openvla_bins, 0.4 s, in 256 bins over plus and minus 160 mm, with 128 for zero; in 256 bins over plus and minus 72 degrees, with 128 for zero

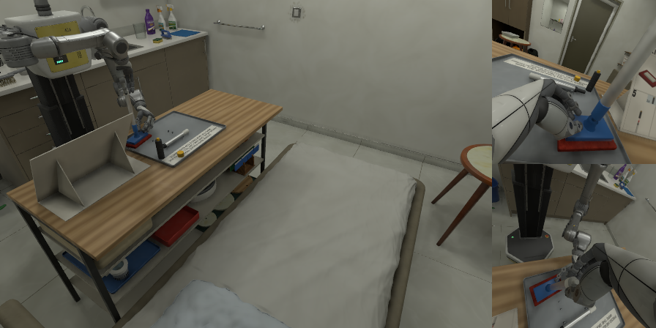R -575 -349 1398, 5 94 35, -21 -33 92, 16, tips 16 34 134, 25 67 135, 6 65 134, -11 63 131. L -560 -185 1563, -18 93 -33, -97 -12 20, 9, tips 16 -38 134, 26 -63 135, 7 -63 135, -11 -43 71. Base. Camera 1630, 0 -81 -58

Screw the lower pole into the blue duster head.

129 129 128 127 201 180 4 126 116 135 129 135 131 128 131 130 128 128 128 128 128 128 128 128 128 39 128 128 128 128 128 128 127 127 129 128 128 128 128 128 128
